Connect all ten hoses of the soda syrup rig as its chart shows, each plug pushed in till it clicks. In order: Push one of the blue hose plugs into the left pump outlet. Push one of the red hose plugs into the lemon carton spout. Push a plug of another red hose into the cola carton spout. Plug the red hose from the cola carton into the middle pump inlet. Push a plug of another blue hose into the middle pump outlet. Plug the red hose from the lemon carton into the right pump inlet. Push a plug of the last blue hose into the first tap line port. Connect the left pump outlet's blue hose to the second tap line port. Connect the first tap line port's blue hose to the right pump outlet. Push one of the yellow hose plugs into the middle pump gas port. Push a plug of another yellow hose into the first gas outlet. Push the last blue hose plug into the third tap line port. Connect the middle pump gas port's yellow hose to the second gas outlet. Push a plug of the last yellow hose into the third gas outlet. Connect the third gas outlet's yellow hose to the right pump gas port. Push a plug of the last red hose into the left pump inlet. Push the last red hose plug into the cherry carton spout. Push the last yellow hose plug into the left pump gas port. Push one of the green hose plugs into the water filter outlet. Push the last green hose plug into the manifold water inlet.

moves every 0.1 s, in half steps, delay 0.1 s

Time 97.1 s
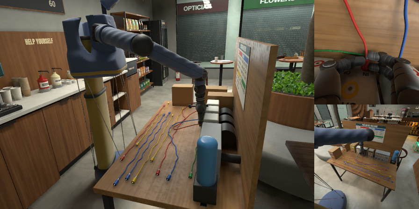C520 R569651553506600497526502596004t500485658i515510660m485514660e478511519

R512496498500500500500t500517489i500485491m500485492
R508496500t500507495i500496496m500494496
R503496501t500495499i500509499m500506499
R499496503t500490501i500513500m500510500
Rt500489502i500514501m500511501
Ri500508501m500509502
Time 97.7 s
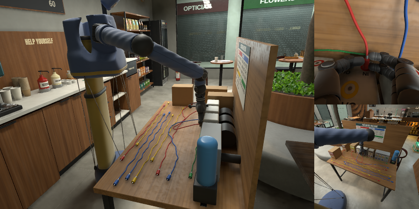C520 R570651553506600497526502596013t500481657i515516659m485517659e478511519

Rt500498500i500503500m500506501
hold
Rm500501500
Rm500498500
Rm500497500
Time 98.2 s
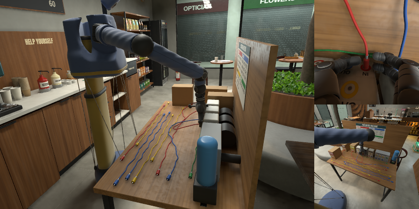C520 R569651553506600497526501596028t500475658i515524660m485526660e477511518

hold
R496498501
hold
R496496501
hold
hold
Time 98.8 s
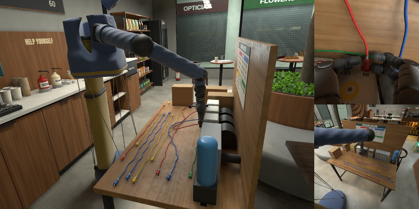C520 R569651553506600497526502596026t500475658i515524660m485524660e477511518

hold
R497490503t500501499i500499499m500498499
R493480504t500508496i500494497m500493497
R485466507t500502499i500498499m500498499
R473454508t500508497i500493498m500493497
R457446516t500499503i500500502m500501502
